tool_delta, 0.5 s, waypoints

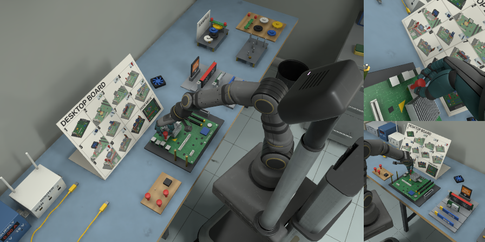R -67 1082 765, 2 100 0, -100 2 8, 14, tips 12 27 105, 21 53 105, 5 54 105. Base. Camera 1157, 0 79 61, 100 0 0

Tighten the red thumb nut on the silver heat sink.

R500501500499500586486t501511497i499495499m500497499 B500500500
